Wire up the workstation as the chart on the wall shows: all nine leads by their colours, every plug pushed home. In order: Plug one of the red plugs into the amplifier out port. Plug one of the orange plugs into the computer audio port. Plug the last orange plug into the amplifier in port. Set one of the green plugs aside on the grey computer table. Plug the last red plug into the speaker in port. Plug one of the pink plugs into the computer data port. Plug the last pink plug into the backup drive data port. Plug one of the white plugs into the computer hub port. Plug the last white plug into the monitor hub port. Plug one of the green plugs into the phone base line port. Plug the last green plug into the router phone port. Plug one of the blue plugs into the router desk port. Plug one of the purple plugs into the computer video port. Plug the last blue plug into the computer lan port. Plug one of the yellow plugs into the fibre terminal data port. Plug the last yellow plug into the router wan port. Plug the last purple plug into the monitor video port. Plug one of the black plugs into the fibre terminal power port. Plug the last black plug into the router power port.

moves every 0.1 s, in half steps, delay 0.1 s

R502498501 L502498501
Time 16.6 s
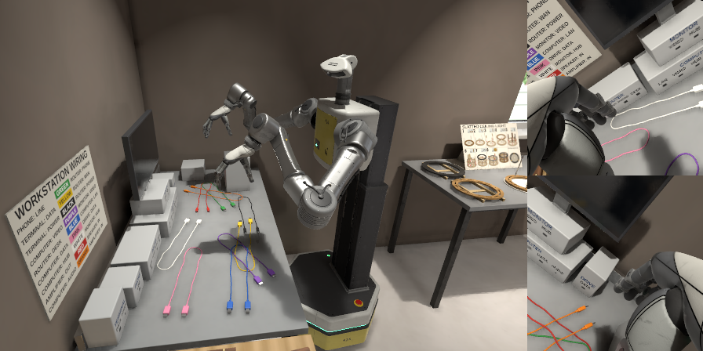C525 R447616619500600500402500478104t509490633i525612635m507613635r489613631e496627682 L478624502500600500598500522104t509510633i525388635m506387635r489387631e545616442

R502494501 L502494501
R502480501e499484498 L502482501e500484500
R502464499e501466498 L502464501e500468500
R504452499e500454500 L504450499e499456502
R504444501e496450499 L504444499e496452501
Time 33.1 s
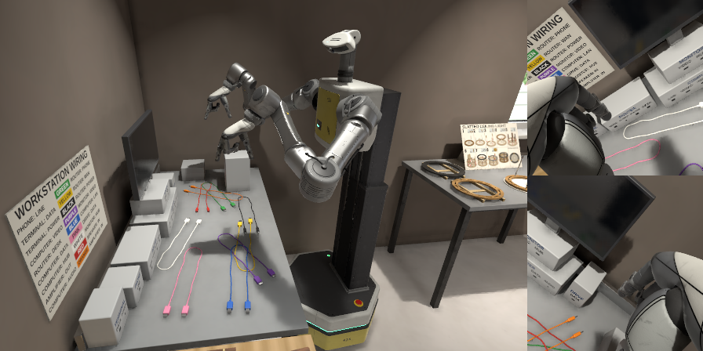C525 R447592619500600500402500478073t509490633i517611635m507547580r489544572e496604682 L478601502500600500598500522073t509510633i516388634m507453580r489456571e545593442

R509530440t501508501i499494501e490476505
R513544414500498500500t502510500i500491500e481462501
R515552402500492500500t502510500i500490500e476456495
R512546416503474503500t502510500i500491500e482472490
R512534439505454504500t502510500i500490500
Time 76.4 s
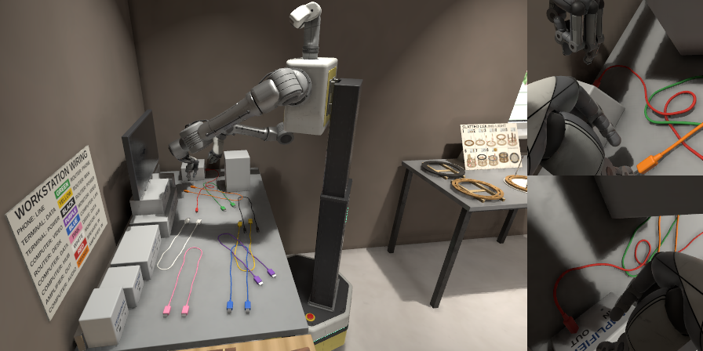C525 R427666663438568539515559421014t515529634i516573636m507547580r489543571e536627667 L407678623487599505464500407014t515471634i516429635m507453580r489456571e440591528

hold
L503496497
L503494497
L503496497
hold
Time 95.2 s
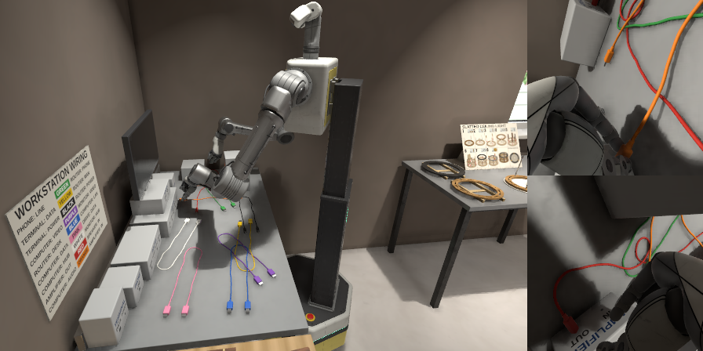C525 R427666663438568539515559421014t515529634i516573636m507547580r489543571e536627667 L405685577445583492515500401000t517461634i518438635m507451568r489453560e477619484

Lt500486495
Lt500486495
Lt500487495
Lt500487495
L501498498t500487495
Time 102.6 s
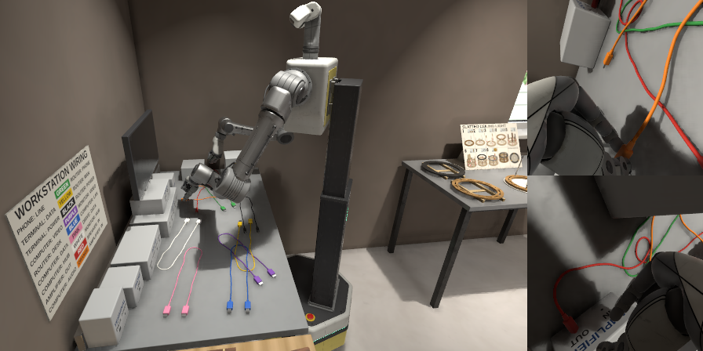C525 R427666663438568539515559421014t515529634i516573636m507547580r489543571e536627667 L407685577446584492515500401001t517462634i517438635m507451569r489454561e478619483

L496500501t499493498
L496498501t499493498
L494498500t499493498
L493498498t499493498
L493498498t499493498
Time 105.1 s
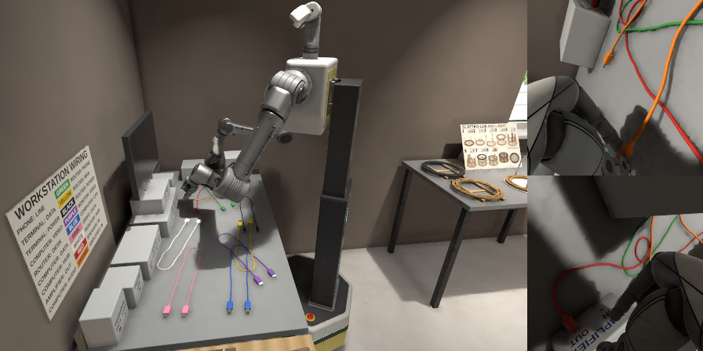C525 R427666663438568539515559421014t515529634i516573636m507547580r489543571e536627666 L407685577446584492515500401001t517461634i517438636m507451567r489453560e478620484

Lt499493498
Lt499493498
L501498498t499493498
L500498494t499493498m500500501
L498500494499500498500t499493498
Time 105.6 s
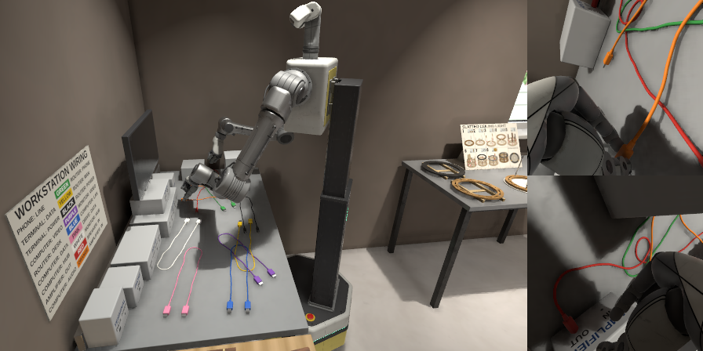C525 R427666663438568539515559421014t515529634i516573636m507547580r489543571e536627666 L407685577446584492515500401001t517462634i517438636m507452569r489454561e478620483

L497500497t499493498
L494498500t499493498
L494496500t499493498
L493498498t499493498
L495498497t499493498
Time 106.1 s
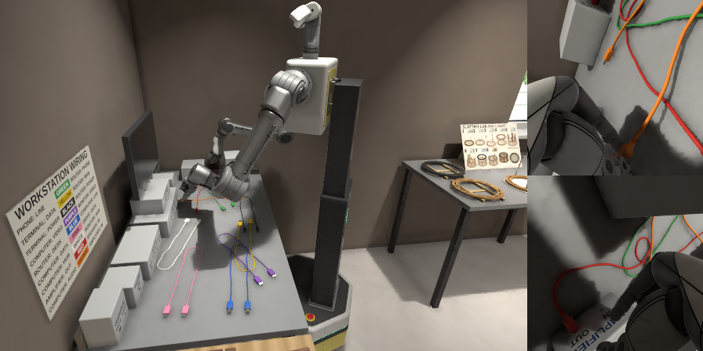C525 R427666663438568539515559421014t515529634i516573636m507547580r489543571e536627666 L405685576447584492515500401001t517462634i517438636m507452570r489454561e477618483

L498498499t499493498i501507498
Lt499491497i501509497m500500499
Lt499489497i501510497
Lt500488496i502512496r500499499
Lt500486495i503514495m500500499
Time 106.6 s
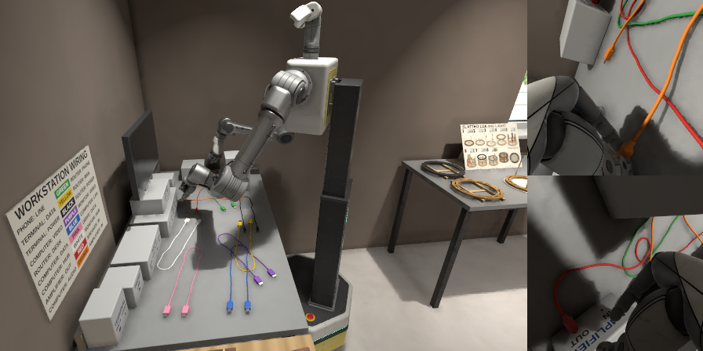C525 R427666663438568539515559421014t515529634i516573636m507547580r489543571e536627666 L405686576447584492515500401000t517461634i517438636m507452569r489454561e476618483

L496498499t500486495i503516494
L493498498t500486495
Lt500486495
Lt500486495i501515494
Lt500486495
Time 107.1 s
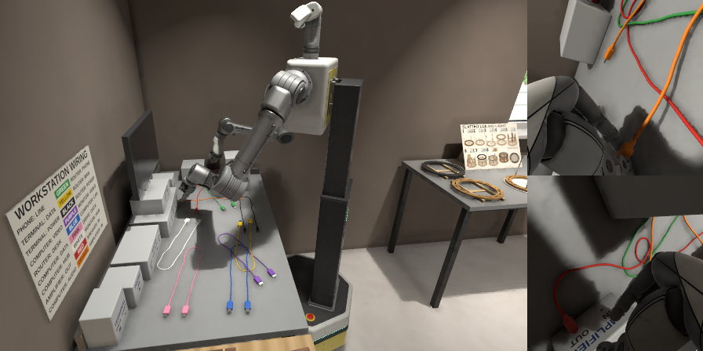C525 R427666663438568539515559421014t515529634i516573636m507547580r489543571e536627666 L405686576447584492515500401000t517460634i519438636m507452568r489453560e476618483

Lt500486495
Lt500486495
Lt500486495
L501498498t500487495
L512498499t500487495
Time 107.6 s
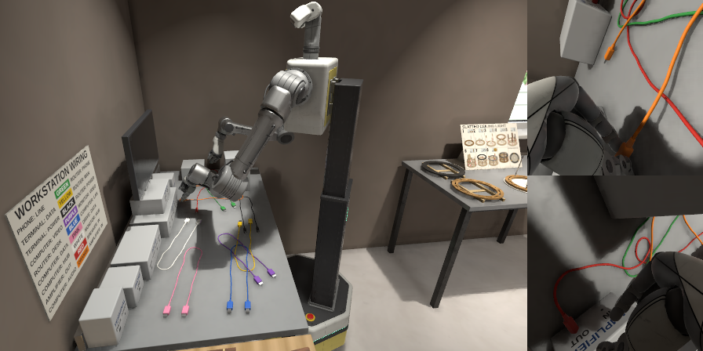C525 R427666663438568539515559421014t515529634i516573636m507547580r489543571e536627667 L405686576447584492515500401000t517460633i517438635m507452568r489453560e476618483

L516498499t500486495e503500497
L515498502t500490497i502511497
L509498502t499494498i501506498
Lt499494498
Lt499494498m500500501r500501501
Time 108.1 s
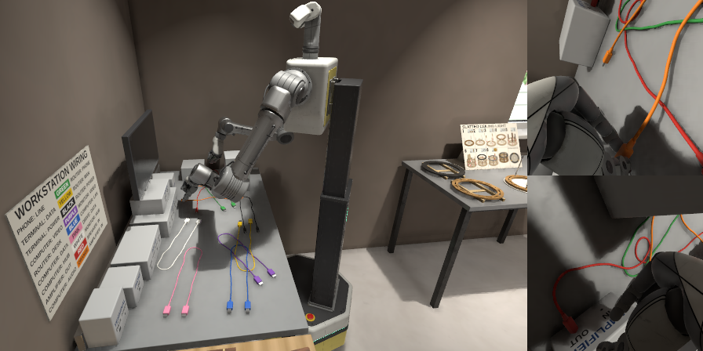C525 R427666663438568539515559421014t515529634i516573636m507547580r489543571e536627666 L407686576447584491515500401001t517461634i517438636m507452568r489453560e477618482

L502498501t499494498
Lt499494498
L501500502501502502500t499493498
L499500502t499493498
L496500501500502500500t499493498
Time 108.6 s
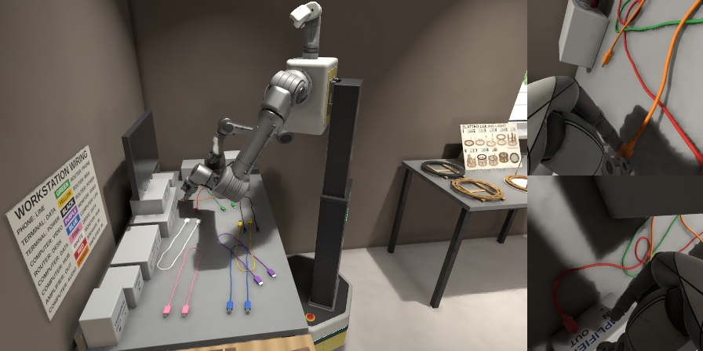C525 R427666663438568539515559421014t515529634i516573636m507547580r489543571e536627666 L407686576446584492515500401001t517462634i517438635m507452569r489454561e477619483

L496500501t499493498
L496500499t499493498
L494498500t499493498
L493496498t499494498
L495498497t499494498
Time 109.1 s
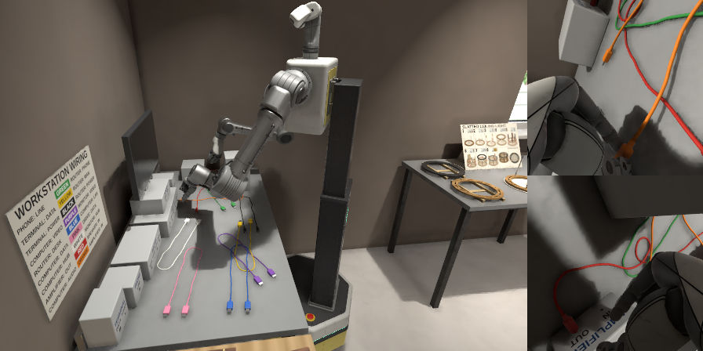C525 R427666663438568539515559421014t515529634i516573636m507547580r489543571e536627666 L405686576446584492514500401001t517462634i517438635m507452569r489454561e476618483

L498498499t499494498
Lt499492498i501508498
Lt499490497i501510497
Lt499489497i502511496m500500499r500499499
Lt499487496i502514495
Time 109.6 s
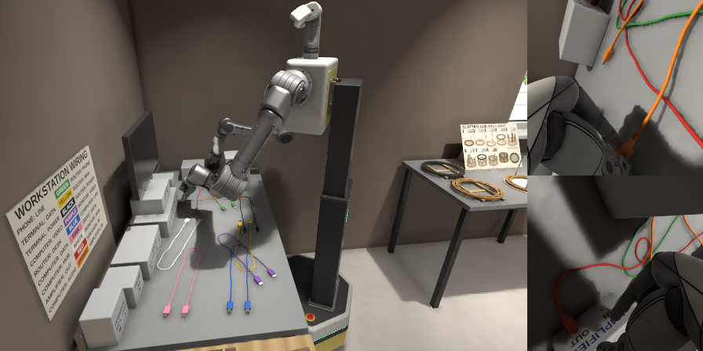C525 R427666663438568539515559421014t515529634i516573636m507547580r489543571e536627666 L405686576446584492514500401000t517461633i517438635m507452569r489454561e476618483

L496498499t500485495i503515494
L493498498t500485495i503515495
Lt500485495
Lt500486495
Lt499486495
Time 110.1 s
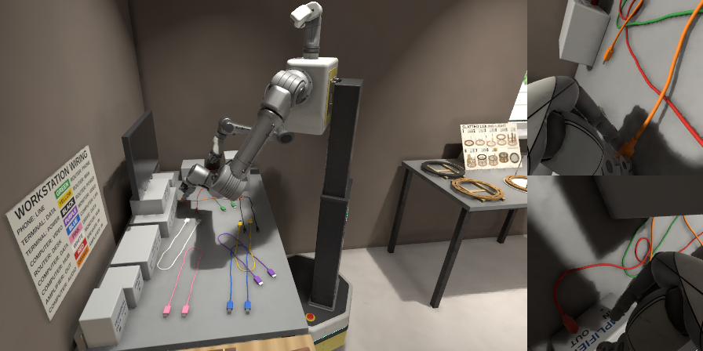C525 R427666663438568539515559421014t515529634i516573636m507547580r489543571e536627666 L405686576446584492514500401000t517461633i519438636m507452568r489453560e475617483

Lt500486495
Lt500486495i501515494
L502498499t500486495
L513498501t500486495
L517498501t500486495
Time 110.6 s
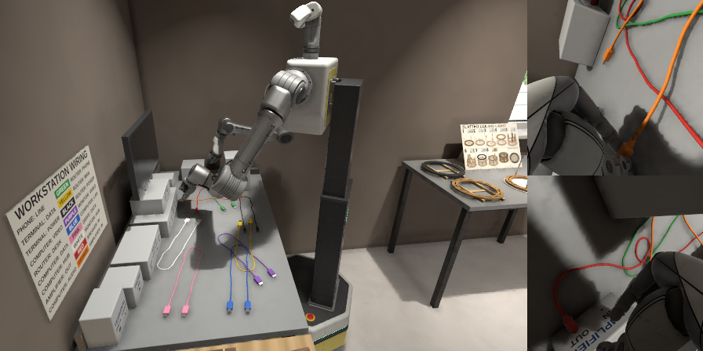C525 R427666663438568539515559421014t515529634i516573636m507547580r489543571e536627666 L405686576446584492514500401000t517461633i517438635m507452568r489453560e476618483

L515498502t499490497i502511496
L509498502t499495499i501506498
Lt499495499
Lt499493498m500500501r500501501
L502498499t499493498
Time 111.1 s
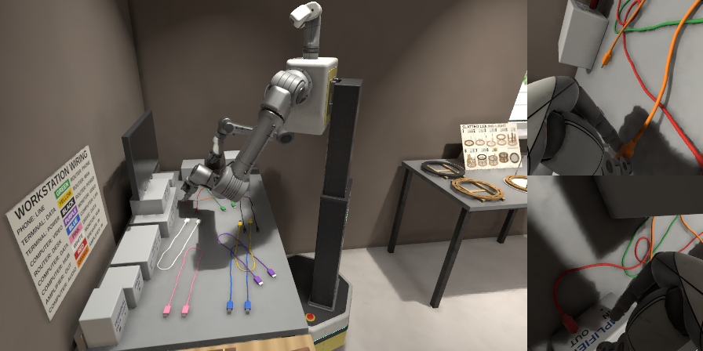C525 R427666663438568539515559421014t515529634i516573636m507547580r489543571e536627666 L407686577446584492514500401001t516462634i517438635m507452568r489453560e477618483

Lt499493498
L502498499501502496500t499493498
L502496501502504491500t499493498
L501494502501506489500t499493498
L498494501501508487500t499493498m499500501
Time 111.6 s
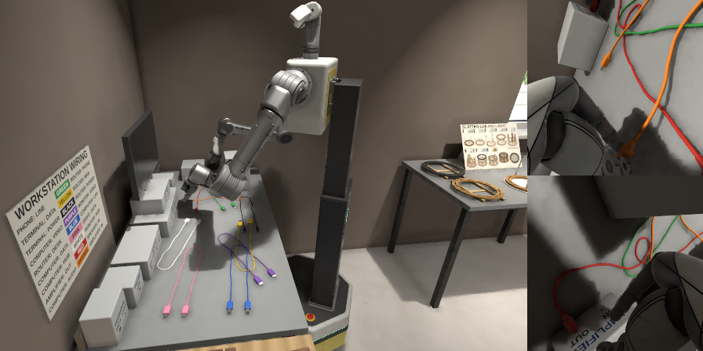C525 R427666663438568539515559421014t515529634i516573636m507547580r489543571e536627666 L407686577450586494512500401001t516462634i517438635m507452569r489454561e475617482

L500496500502506491500t499493498
Lt499491498i501508498
L502498499t499493498i501506498
Lt499493498
Lt499494498i501507498
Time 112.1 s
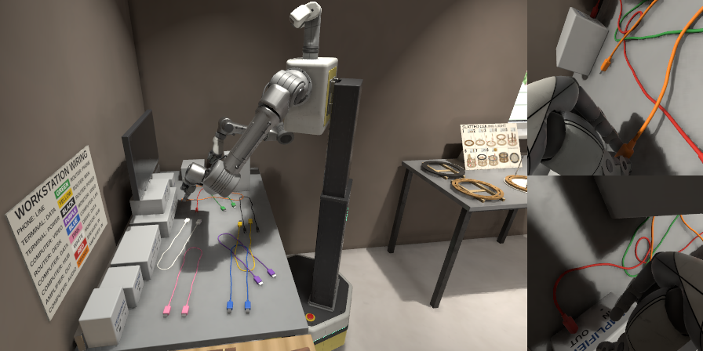C525 R427666663438568539515559421014t515529634i516573636m507547580r489543571e536627666 L407686577454589496509500400001t517461634i517438636m507452569r489454561e470612481

Lt499494498
L498496499500498500500t499494498
L494496500t499493498
L494498500500498500500t499493498
L493498498t499493498
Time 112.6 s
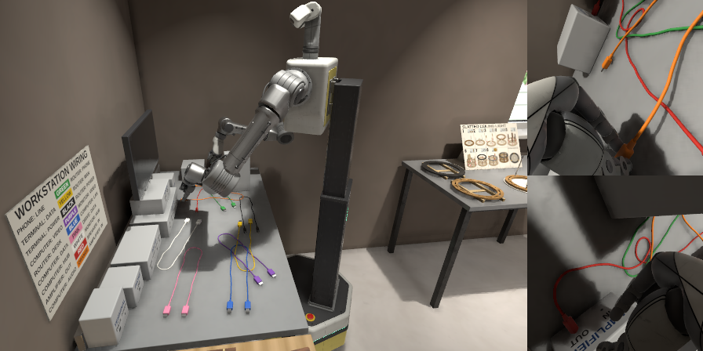C525 R427666663438568539515559421014t515529634i516573636m507547580r489543571e536627666 L406686577454589496510500401001t517462634i517438636m507452570r489454561e469612481

L493498498t499493498
L496498499t499493498
L498498499t499493498
Lt499493498
L502498499t499493498
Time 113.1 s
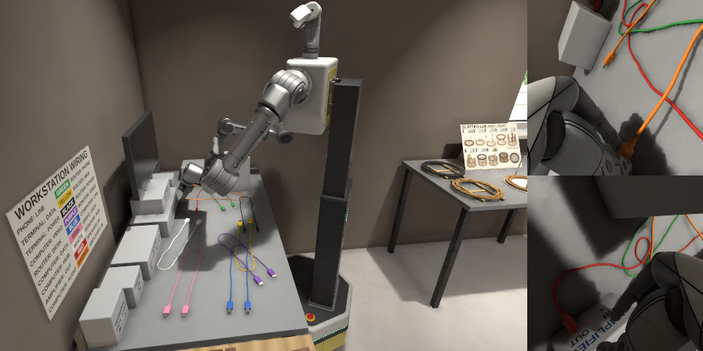C525 R427666663438568539515559421014t515529634i516573636m507547580r489543571e536627666 L404686576454589496510500401001t517462634i517438636m507452570r489454561e468612482

Lt499493498
Lt499493498
Lt499492498r500500501
L502498499499500502500t500488496i502512496
L499498498497500505500t500485495i503515495m500500499r500499500
L498496499500500506500t500484494i503516494r500499499
L493496498500500506500t500485495
L489498499t500484494i502516494m500500499r500500499
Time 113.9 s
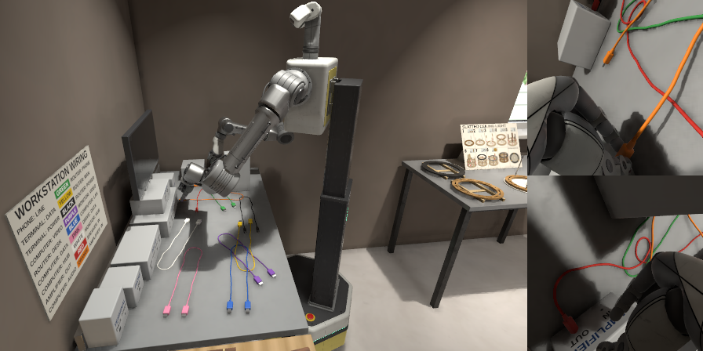C525 R427666663438568539515559421014t515529634i516573636m507547580r489543571e536627666 L404685576451587495510500401000t517461634i519438636m507452569r489453561e470613482

L485498498t500480493i502520492
L483498499t501477491i503523490
L484498496t502474489i504526488
L486498496t502471487i506529486
Lt503468485i507532484
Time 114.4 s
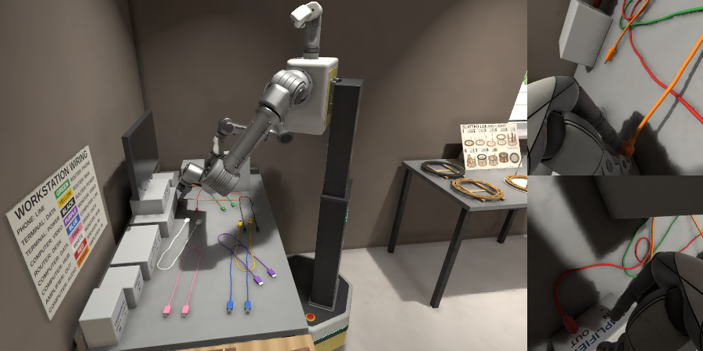C525 R427666663438568539515559421014t515529634i516573636m507547580r489543571e536627666 L402685576451587495510500401000t517460634i517438635m507452568r489453561e469612482

L493500498t502469485
L498500499t502469485
L501498498t502469485
L504498499t502469485
L504498499t502469485
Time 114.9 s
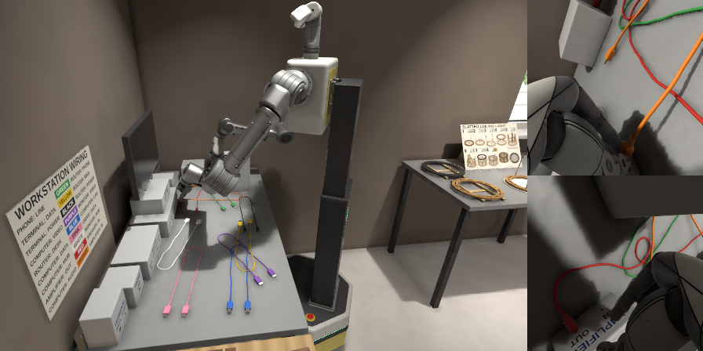C525 R427666663438568539515559421014t515529634i516573636m507547580r489543571e536627666 L402685576450587495510500401000t517459633i517438636m507452568r489453561e469612482

Lt502469485i506533483
Lt501475489i505528487r500500499
Lt500483494i504520492m500499499
Lt499487495i502516494
Lt499487495
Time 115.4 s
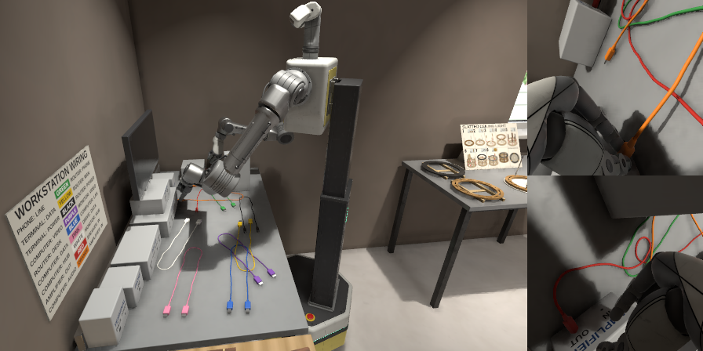C525 R427666663438568539515559421014t515529634i516573636m507547580r489543571e536627666 L402685576450587495510500401000t517460633i519438636m507451568r489453560e469613482

Lt500486495
Lt500486495
L502498499499500504500t500486495
L502498499498500509500t500486495
L499500498499500511500t500486495
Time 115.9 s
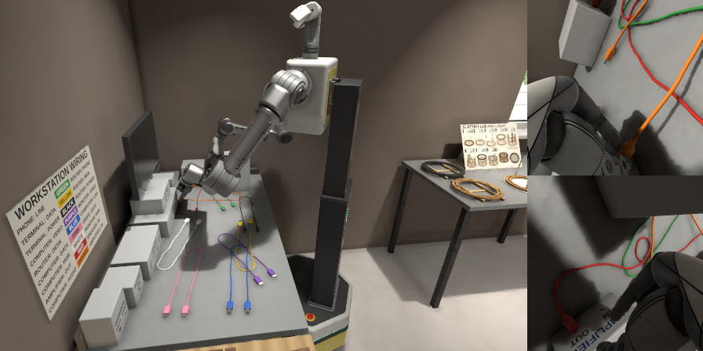C525 R427666663438568539515559421014t515529634i516573636m507547580r489543571e536627666 L402685576449586495510500401000t517461634i518438636m507451567r489453560e470613482

L497500497499500511500t500486495
L491498496t500485495i502517494m500501501
L487498498t501481493i503521491
L484498496t501478491i503524489
L482500495t502475489i504527487
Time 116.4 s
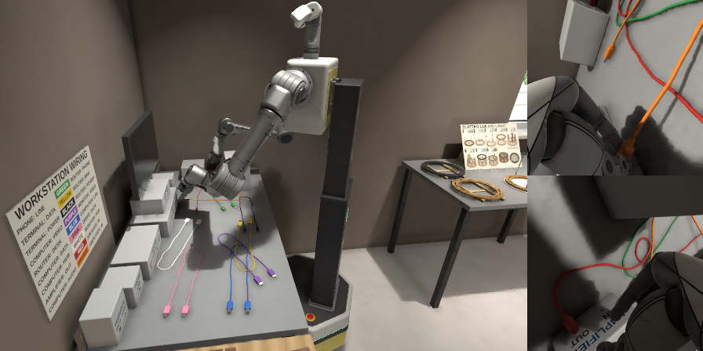C525 R427666663438568539515559421014t515529634i516573636m507547580r489543571e536627666 L402685576444583494510500400000t517460633i520438636m507452568r489453560e473616483

L482500495t502472488i502529486
Lt503469486i503533483
L493498496t503470486i506533483
L499498498t504470486
L504498499t504470486
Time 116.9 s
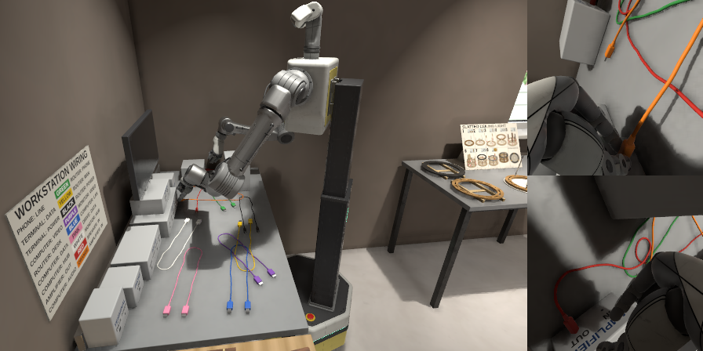C525 R427666663438568539515559421014t515529634i516573636m507547580r489543571e536627666 L401685576444583494510499400000t517459633i518438636m507452568r489453560e473616483

L506498498t503470486
Lt503470486
Lt503469486
L504498499t503469486
Lt503469486
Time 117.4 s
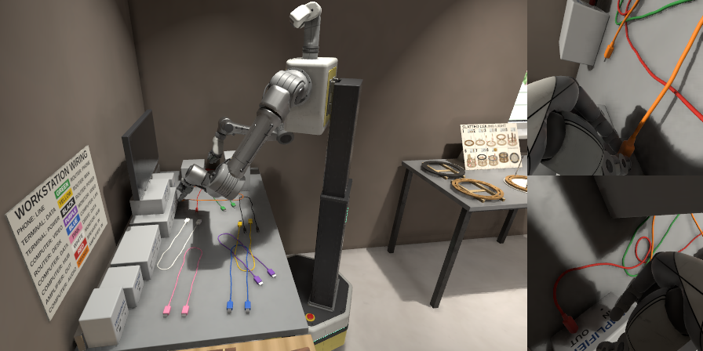C525 R427666663438568539515559421014t515529634i516573636m507547580r489543571e536627666 L402686576444582494510500401000t517460633i517438636m507452568r489453560e474616483

Lt503470486
L502498499499500502500t503470486
L502498499500500506500t503469486
L499498498500500506500t502475489i505528487m500499499
L495498497499500504500t501482493i503521491
